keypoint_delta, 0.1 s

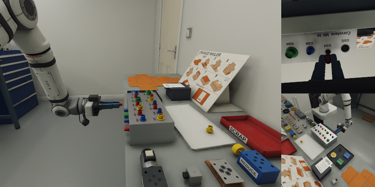R -103 260 569, 99 0 12, -12 1 99, 12. Base. Camera 1114, 0 34 94, 100 -1 0

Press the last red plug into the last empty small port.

R518499502499500512501500489 B500500500
